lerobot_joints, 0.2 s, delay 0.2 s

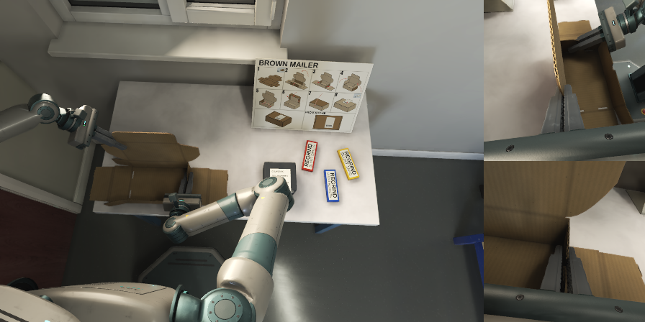R joints 51 19 -117 114 -16 -99 113, 508 -47 828, 86 1 -52, 2 -100 0, 9. L joints 73 52 -89 103 107 -58 -47, 561 162 991, -8 -59 -81, -99 -1 11, 2. Torso joints 828. Base. Camera 177 -262 1969, 33 1 -94, 4 -100 0
{"right_j1.pos": 51.3, "right_j2.pos": 19.5, "right_j3.pos": -117.4, "right_j4.pos": 114.3, "right_j5.pos": -16.4, "right_j6.pos": -99.3, "right_j7.pos": 113.5, "right_grip.pos": 7, "left_j1.pos": 73.3, "left_j2.pos": 51.5, "left_j3.pos": -88.5, "left_j4.pos": 102.6, "left_j5.pos": 107.4, "left_j6.pos": -57.8, "left_j7.pos": -46.7, "left_grip.pos": 2, "t1.pos": 828.1, "forward.pos": 0.0, "left.pos": 0.0, "turn_left.pos": 0.0}

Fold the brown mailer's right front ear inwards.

{"right_j1.pos": 51.3, "right_j2.pos": 19.5, "right_j3.pos": -117.3, "right_j4.pos": 114.2, "right_j5.pos": -16.2, "right_j6.pos": -99.1, "right_j7.pos": 113.4, "right_grip.pos": 0, "left_j1.pos": 72.8, "left_j2.pos": 51.5, "left_j3.pos": -88.7, "left_j4.pos": 102.4, "left_j5.pos": 107.1, "left_j6.pos": -57.4, "left_j7.pos": -47.1, "left_grip.pos": 0, "t1.pos": 827.5, "forward.pos": 0.0, "left.pos": 0.0, "turn_left.pos": 0.0}
